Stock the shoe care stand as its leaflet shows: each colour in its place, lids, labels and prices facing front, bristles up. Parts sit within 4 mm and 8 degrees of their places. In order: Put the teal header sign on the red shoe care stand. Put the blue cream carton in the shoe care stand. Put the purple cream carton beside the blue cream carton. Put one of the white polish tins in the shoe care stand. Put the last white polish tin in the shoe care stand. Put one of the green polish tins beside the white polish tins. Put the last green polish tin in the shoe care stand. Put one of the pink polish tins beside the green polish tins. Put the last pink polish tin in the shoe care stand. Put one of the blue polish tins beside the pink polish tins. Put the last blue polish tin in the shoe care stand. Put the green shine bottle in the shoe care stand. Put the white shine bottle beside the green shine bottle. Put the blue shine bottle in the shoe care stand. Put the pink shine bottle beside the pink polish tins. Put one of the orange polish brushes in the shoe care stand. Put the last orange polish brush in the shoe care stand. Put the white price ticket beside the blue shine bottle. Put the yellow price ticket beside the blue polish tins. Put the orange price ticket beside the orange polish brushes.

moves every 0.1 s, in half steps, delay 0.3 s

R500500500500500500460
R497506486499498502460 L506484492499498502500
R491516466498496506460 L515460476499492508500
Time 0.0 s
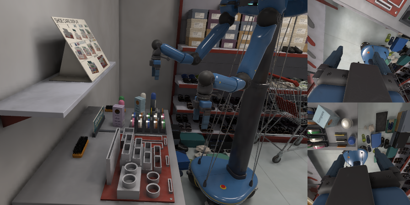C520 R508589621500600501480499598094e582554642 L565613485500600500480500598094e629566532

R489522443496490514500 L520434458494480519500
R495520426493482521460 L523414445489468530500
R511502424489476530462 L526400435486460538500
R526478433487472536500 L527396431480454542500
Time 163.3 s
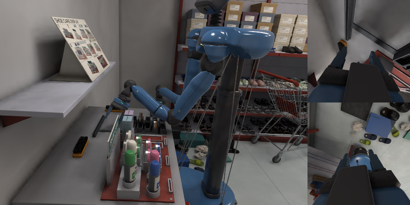C520 R521686682500600500579500562059e571631619 L445632517462579453588546506071e537622521

L441504439491498462500
L453500431493498464500
L460496412496500471500
L467496402498500479500
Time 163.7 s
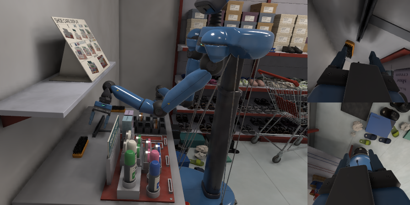C520 R521687682500600500579500562059e571631619 L426634502486583445598520505071e511604519

L478498398499500485500
L486500409500500492500
L489502431
L495500456
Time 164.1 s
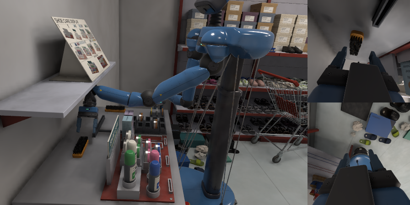C520 R521686682500600500579500562059e571631619 L419634484501582443600503506071e499591513

L498500481
hold
L500498500500500500500
L502498500
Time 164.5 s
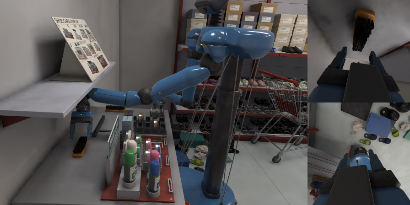C520 R521686682500600500579500562059e571631619 L417634470503582443600500506071e496586505

hold
hold
L498516500
L496534499500502500500
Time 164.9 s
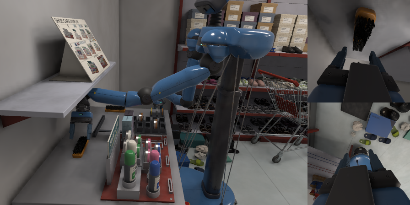C520 R521687682500600500579500562059e571631619 L417634470503582443600500506071e496585505

L498542498
L500542498
L500536500
L500524502500500500466
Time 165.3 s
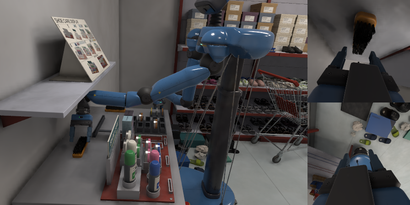C520 R521687682500600500579500562059e571631619 L417640470503582443600500505071e495585505

L500512502
hold
hold
hold
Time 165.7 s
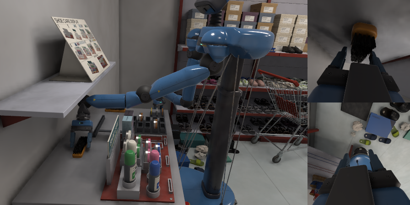C520 R521686682500600500579500562059e571631619 L417646470503582443600500505071e494582505

hold
L502496498
L500484498
L503472496500496500500
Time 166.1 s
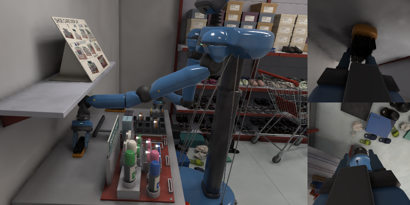C520 R521686682500600500579500562059e571631619 L417646470503582443600500505046e494582505

L519468486497480505500
L538472473492460509500
L548476465489446512500
L552480464489438514500
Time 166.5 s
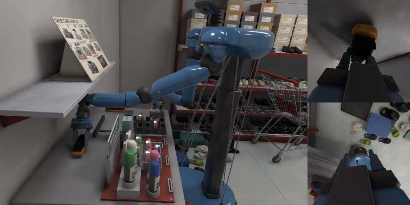C520 R521687682500600500579500562059e571631619 L418642469504582443600501508045e495583505

L551486468491434515500
L546490475493434517500
L538494483494436517500
L533498490498436518500
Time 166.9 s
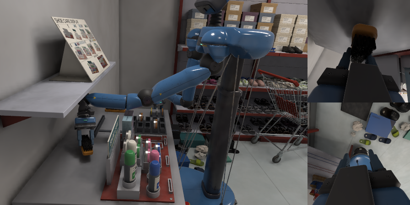C520 R521686682500600500579500562059e571631619 L428637462521579443587513548045e496586502

L527500497502436519500
L522504502504436519500
L515504507509436518500
L513506509511436518500
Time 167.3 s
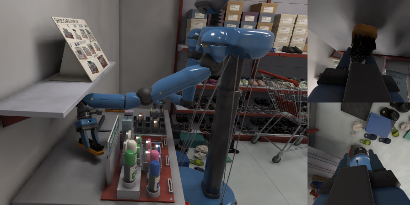C520 R521687682500600500579500562059e571631619 L437637458536582455550524583045e495583496

L508506512511434518500
L502504513513434517500
L495502515515436515500
L491502516518436514500
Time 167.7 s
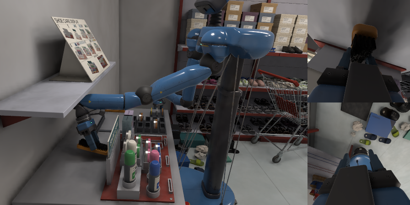C520 R521687682500600500579500562059e571631619 L440638460540589480501522598045e494580490

L486500518518438512500
L480498518520436512500
L474496519520436512500
L470496518523438509500
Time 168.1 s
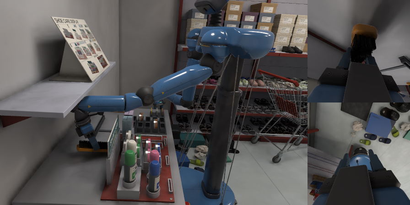C520 R521687682500600500579500562059e571631619 L438639464531594513446506584045e496578481

L466492518525438507500
L460486516527438506500
L456482516528440502500
L456478514529444498500
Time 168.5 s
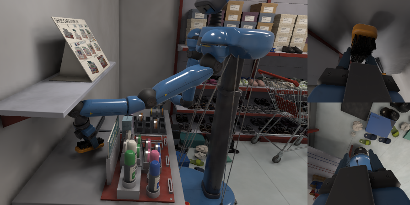C520 R521686682500600500579500562059e571631619 L431638468511591540413489549045e499579475

L463478513525456497500
L474482509519468498500
L485490503510484500500
hold
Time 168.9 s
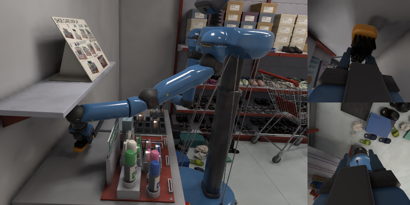C520 R521686682500600500579500562059e571631619 L422634471491580559401485507045e499577471

L500498500500500500500
hold
B499500500
B490500500
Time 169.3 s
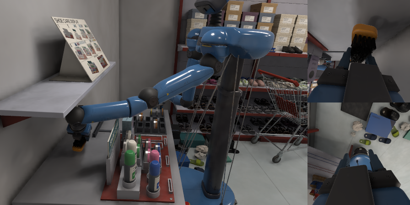C520 R521686682500600500579500562059e571631619 L420632472487578562401485498045e499576470

B476501500
B466502500
B468502500
B481501500
hold
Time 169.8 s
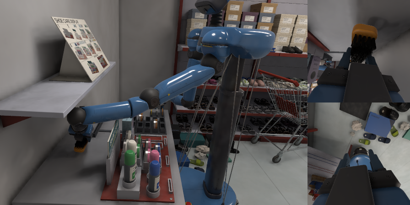C520 R525687682501600500579500562059e576631619 L423634472488578562401486499045e504576470

hold
hold
hold
hold
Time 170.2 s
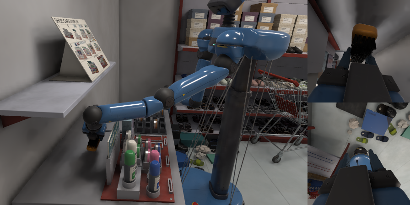C520 R536686681499600500579501562059e585631618 L436631471486578562401484499045e513576469

hold
hold
hold
hold
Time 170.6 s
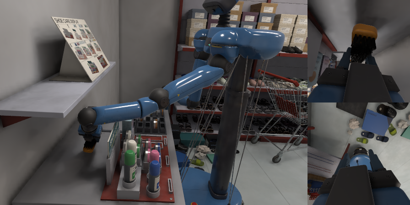C520 R534686681500600500579500562059e584631618 L434632471487578562401485499045e512576469

L497500504
L493496523
L484496548
L473498574500498500500
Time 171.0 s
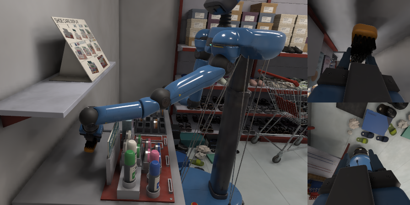C520 R534687681500600500579500562059e585631618 L433633471487578562401485499045e513576469

L465498593500496500500
L465500605500494498500
L465500611500494498500
L470498616498492498500
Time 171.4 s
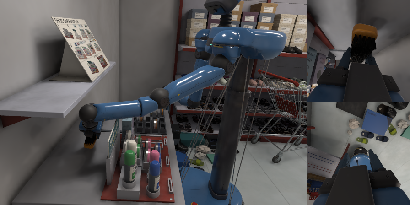C520 R535686681500600500579500562059e585631618 L429632484487578561401485498045e511579478

L477498616498490498500
L485500617501488496500
L495500617499486496500
L512500615497482493500
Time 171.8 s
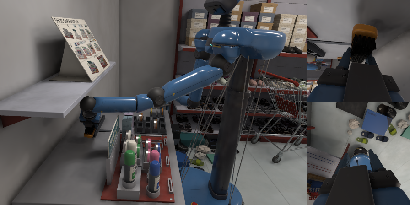C520 R535686681500600500579500562059e584631618 L421632509485579560401487492045e509582491

L531498608497480493500
L551496590497476493500
L568496569498474491500
L582494547498472491500
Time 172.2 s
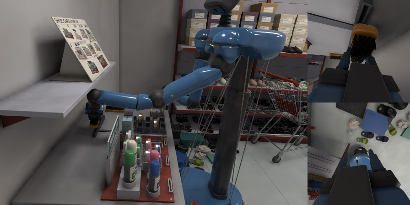C520 R534687681500600500579500562059e584631618 L422632535481580557402491480045e514593505

L598492528495470493500
L609492506495468493500
L613490486497468493500
L612490471497468493500
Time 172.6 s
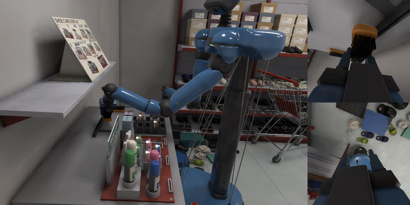C520 R535687681500600500579500562059e584631618 L435632548476583551407495463045e526606511

L608492459497468493500
L604492448497468493500
L598492438497466495500
L590494428498466498500
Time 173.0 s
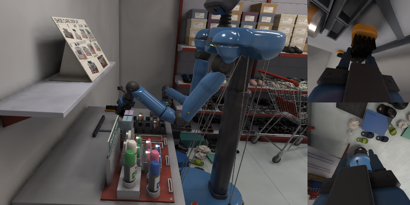C520 R535687681500600500579500562059e584631618 L463630545467586540421498439045e552624511

L584498419498466498500
L575500409500464500500
L565502401502462500500
L550508396502460502500
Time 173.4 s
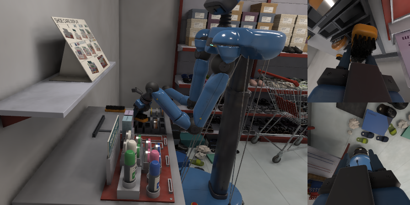C520 R535687681500600500579500562059e584631618 L482629534461587531437499422045e567629508

L534514391501460504500
L518520389501460504500
L502526390501460506500
L489530404501464506500
